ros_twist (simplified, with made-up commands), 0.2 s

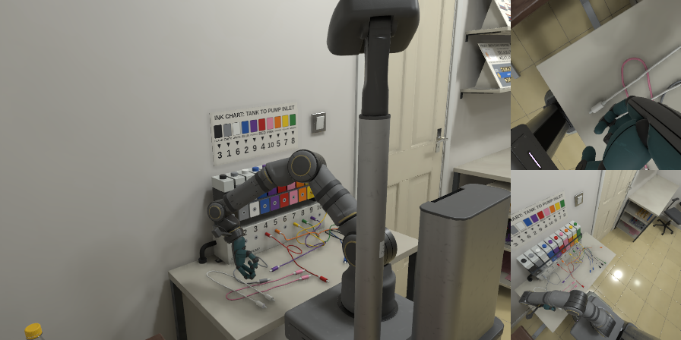R 340 145 116, -92 -23 -31, 30 4 -95, 11, tips 15 23 90, 15 56 92, 5 37 62. Base. Camera -467 707 696, 79 -56 -26, -59 -81 -5

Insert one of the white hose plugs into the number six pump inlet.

twist: {linear: {x: -0.007, y: -0.002, z: -0.015}, angular: {x: -1.15, y: -0.40, z: -0.84}}
gripper: {position: 0.011}
thumb: {thumb_x: 0.000, thumb_y: 0.000, thumb_z: 0.000}
index: {index_x: 0.000, index_y: 0.000, index_z: 0.000}
middle: {middle_x: 0.000, middle_y: 0.000, middle_z: 0.000}
cmd_vel: {linear: {x: 0.000, y: 0.000}, angular: {z: 0.00}}
